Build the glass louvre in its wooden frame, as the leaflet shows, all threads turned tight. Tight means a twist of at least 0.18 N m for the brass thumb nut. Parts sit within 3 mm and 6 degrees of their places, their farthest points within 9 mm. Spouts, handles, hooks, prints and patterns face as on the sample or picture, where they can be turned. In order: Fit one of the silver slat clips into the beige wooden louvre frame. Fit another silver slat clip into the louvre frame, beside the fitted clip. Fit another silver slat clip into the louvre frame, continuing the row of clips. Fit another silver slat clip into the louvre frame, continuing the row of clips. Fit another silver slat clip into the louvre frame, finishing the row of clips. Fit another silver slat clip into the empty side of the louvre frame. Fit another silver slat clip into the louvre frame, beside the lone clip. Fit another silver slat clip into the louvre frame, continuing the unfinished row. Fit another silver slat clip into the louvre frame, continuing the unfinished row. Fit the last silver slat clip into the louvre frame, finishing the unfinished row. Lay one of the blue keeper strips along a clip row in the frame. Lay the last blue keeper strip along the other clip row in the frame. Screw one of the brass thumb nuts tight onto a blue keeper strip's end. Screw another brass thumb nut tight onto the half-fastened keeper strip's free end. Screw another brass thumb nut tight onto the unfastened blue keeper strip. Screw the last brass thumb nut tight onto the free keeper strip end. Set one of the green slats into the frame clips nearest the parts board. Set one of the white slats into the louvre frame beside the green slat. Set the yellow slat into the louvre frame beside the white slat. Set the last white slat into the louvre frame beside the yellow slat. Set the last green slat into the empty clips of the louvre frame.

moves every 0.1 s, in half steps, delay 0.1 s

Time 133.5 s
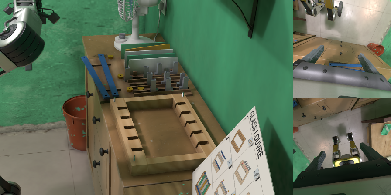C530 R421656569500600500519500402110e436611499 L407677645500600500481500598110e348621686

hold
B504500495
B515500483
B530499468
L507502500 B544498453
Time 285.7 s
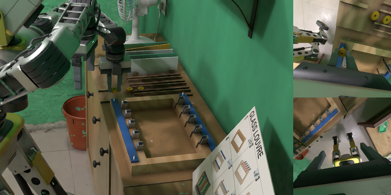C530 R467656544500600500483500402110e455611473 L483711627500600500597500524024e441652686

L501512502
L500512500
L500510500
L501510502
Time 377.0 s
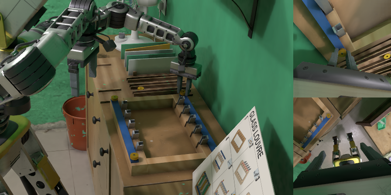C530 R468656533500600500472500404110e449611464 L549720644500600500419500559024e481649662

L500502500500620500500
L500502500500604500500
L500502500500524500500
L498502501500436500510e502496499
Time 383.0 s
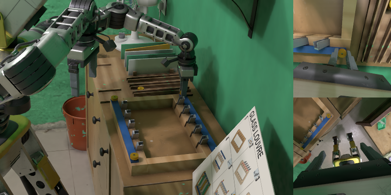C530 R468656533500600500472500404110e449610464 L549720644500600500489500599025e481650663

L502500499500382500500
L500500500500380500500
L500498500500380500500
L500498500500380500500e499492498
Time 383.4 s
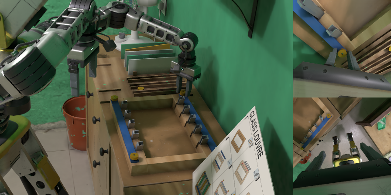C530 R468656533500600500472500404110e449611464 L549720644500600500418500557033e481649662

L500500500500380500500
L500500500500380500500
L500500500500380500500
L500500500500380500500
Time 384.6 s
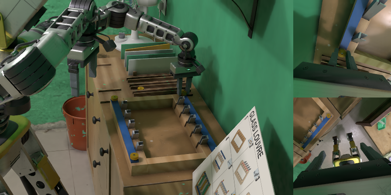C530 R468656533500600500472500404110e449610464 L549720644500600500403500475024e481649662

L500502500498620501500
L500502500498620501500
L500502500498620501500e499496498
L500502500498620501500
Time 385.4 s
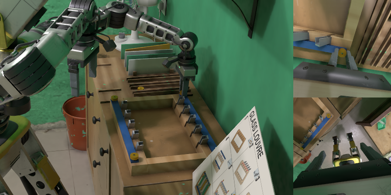C530 R468656533500600500472500404110e449611464 L549720644500600500481500598024e481649663

L500502500500390500500
L500502500500380500500e503496498
L500502500500378500500
L500500500500380500500
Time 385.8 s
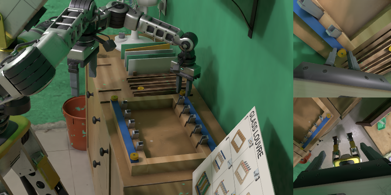C530 R468656533500600500472500404110e449611464 L549720644500600500418500557034e481649663

L500500500500380500500
L501500502500380500500e501492497
L500500500500380500500
L502498499500380500500
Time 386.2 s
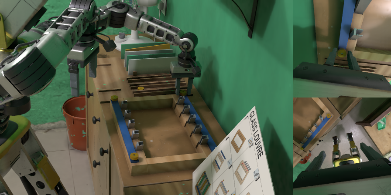C530 R468656533500600500472500404110e449611464 L549720644500600500404500474034e481649662

L500498500500380500500
L500500500500396500500
L500500500500478500500
L500500500500566500466
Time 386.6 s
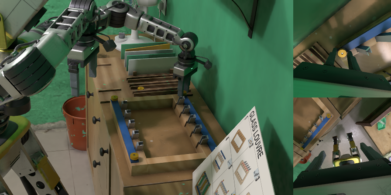C530 R468656533500600500472500404110e449611464 L549720644500600500448500415034e481648662

L500502500500610500500
L500502500500620500500e500500500
L500502500500620500500
L500502500500620500500
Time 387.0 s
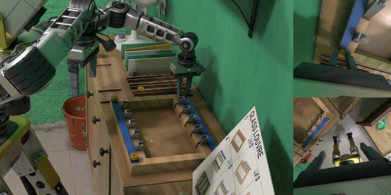C530 R468656533500600500472500404110e449611464 L549720644500600500403500476024e481649662

L500502500500620500500
L500502500500620500500e502500499
L500502500500620500500
L500502500500620500500
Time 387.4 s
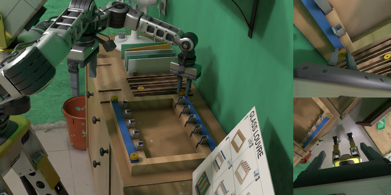C530 R468656533500600500472500404110e449610464 L549720644500600500419500559024e481649662

L500502500498620501500
L500502500498604501500
L500502500500522500500e503498498
L500502500500434500510
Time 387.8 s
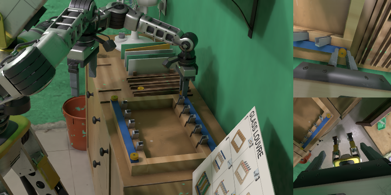C530 R467656533500600500472500404110e449610464 L549720644500600500482500598024e481650663

L500502500500390500500
L500500500500380500500
L500498500500380500500e501490497
L500500500500380500500
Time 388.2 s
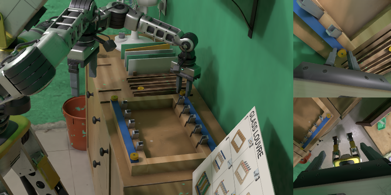C530 R468656533500600500472500404110e449610464 L549720644500600500418500557034e481650662

L502500499500380500500
L500500500500380500500
L500500500500380500500
L500500500500380500500
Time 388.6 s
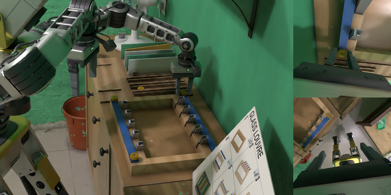C530 R468656533500600500472500404110e449611464 L549720644500600500404500474034e481649662

L500500500500380500500
L500500500502388499500e502494499
L500500500502430499500
L500498500500474500500
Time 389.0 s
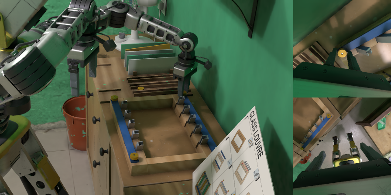C530 R468656533500600500472500404110e449610464 L549720644500600500453500412034e481649662

hold
hold
L500502500500548500466
L500502500500598500500
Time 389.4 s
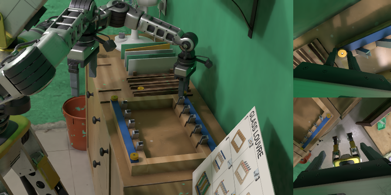C530 R468656533500600500472500404110e449610464 L549720644500600500455500411034e481648662

L500500500500618500500
L500500500500620500500
L500500500500620500500e502500499
L500500500500614500500
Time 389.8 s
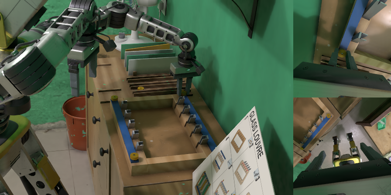C530 R468656533500600500472500404110e449610464 L549720644500600500403500476024e481649662

L500500500500588500500
L500500500500558500500
L500500500500542500500
L500500500500540500500
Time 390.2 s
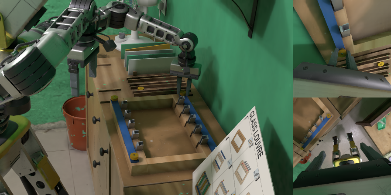C530 R468656533500600500472500404110e449611464 L549720644500600500405500532024e481649662

L500500500498540501500
L500500500498544501500
L500500500500572500500e502498499
L500500500500596500500
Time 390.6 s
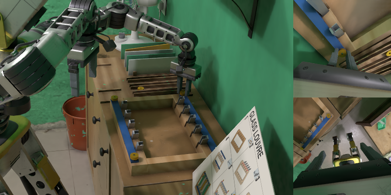C530 R468656533500600500472500404110e449611464 L549720644500600500421500562024e481650662

L500500500500584500500
L500500500500558500500
L500500500500542500500
L500500500500540500500
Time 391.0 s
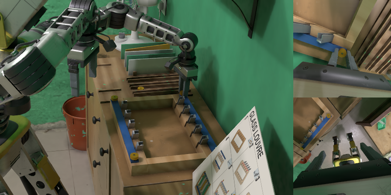C530 R468656533500600500472500404110e449610464 L549720644500600500465500594024e481650662

L500500500498540501500
L500500500498534501500
L500500500500508500500
L500500500500480500500e503496498
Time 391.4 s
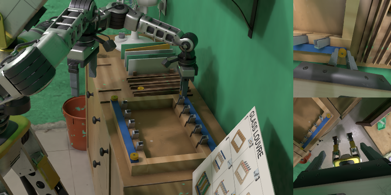C530 R468656533500600500472500404110e449610464 L549720644500600500488500599024e481650663

L500500500500462500500
L500500500500458500500
L500500500500458500500
L500500500500454500510
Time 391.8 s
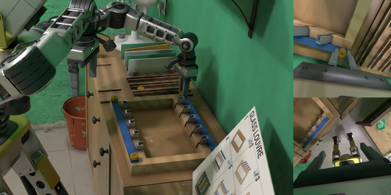C530 R468656533500600500472500404110e449610464 L549720644500600500464500593024e481650662

L500500500500428500509
L500500500500400500500e497494499
L500500500500384500500
L500500500500382500500
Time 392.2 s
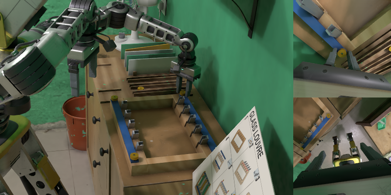C530 R468656533500600500472500404110e449610464 L549721644500600500418500557033e481649662

L500500500500380500500
L500500500500380500500
L500500500500380500500e499490498
L500500500500380500500
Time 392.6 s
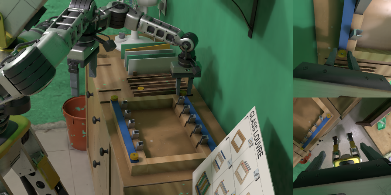C530 R468656533500600500472500404110e449610464 L549721644500600500403500474033e481649662

L502500499500382500500
L500500500500398500500
L500500500500478500500
L498500501500564500467
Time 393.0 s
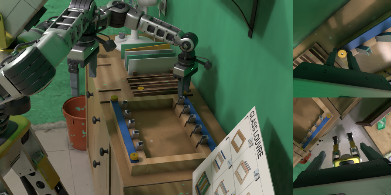C530 R468656533500600500472500404110e449611464 L549720644500600499447500415033e481648662

L498502501500610500500
L500500500500614500500
L500500500500588500500
L500500500500558500500e499492498
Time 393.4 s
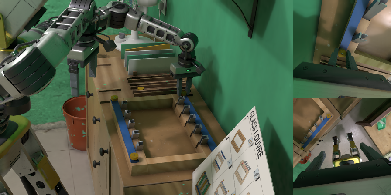C530 R468656533500600500472500404110e449611464 L549720644500600500404500472025e481649662

L500500500500478500500
hold
hold
hold
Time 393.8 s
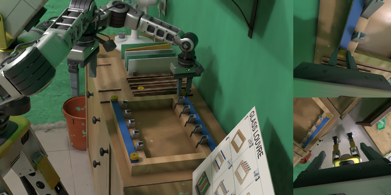C530 R468656533500600500472500404110e449611464 L549720644500600500405500469025e481648662

hold
L500500500500526500500
L500500500500556500500
L500500500500572500500
L500500500500572500500
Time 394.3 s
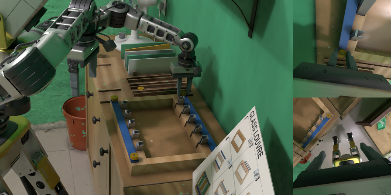C530 R468656533500600500472500404110e449611464 L549721644500600500401500486025e481649662

L500500500500556500500
L500500500500474500500
hold
hold
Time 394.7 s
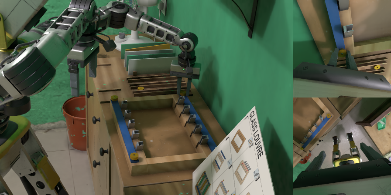C530 R468656533500600500472500404110e449611464 L549720644500600500400500510023e481649662

hold
hold
L500500500500498500510
hold
hold
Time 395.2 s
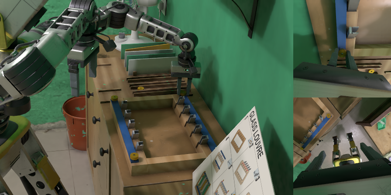C530 R468656533500600500472500404110e449611464 L549721644500600500400500500023e481649662

hold
L500492500
L500474500
L488452496
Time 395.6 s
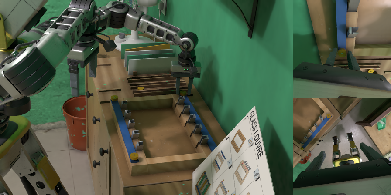C530 R468656533500600500472500404110e449611464 L549719644500600500400500500033e481649662

L464434490
L440428485
L422434480
L425450481
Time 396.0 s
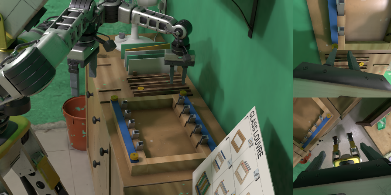C530 R468656533500600500472500404110e449611464 L540706642500600500400500500033e475647668

L444468485
L467482491
hold
hold
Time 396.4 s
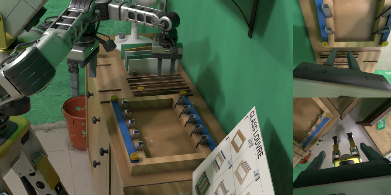C530 R468656533500600500472500404110e449611464 L529699639500600500400500500033e466647673

hold
hold
B500500501
B500500509
B500500525
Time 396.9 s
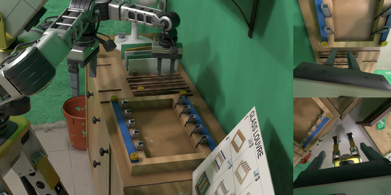C530 R468656533500600500472500404110e449611464 L529699639500600500400500500033e466647673

L499500503 B500500542
R499500503 L498500504 B500500556
B500500564
L498500501 B500500567
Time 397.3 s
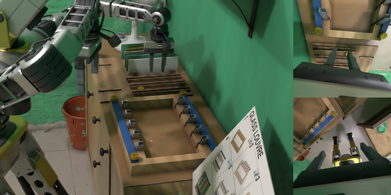C530 R470656541500600500483500401110e459611470 L520699653500600500401500489033e453647680

B500500565
B500500557
B500500545
L502500499 B500500528
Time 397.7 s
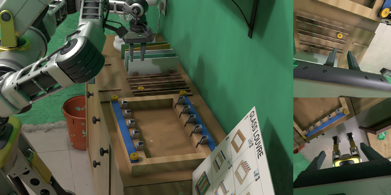C530 R472656554500600500502500400110e475611482 L499699673500600500405500470033e429647687

B499500510
L503500498 B491500489
B477501469
R498498497 L499498496 B463501453
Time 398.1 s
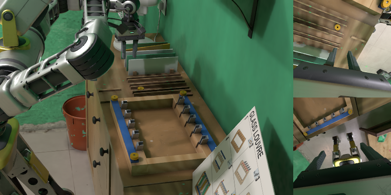C530 R471656557500600500506500400110e476611485 L494700677500600500406500466033e423647688

R495498496 B455502442
L501498497 B452503439
B456503443
B465502454
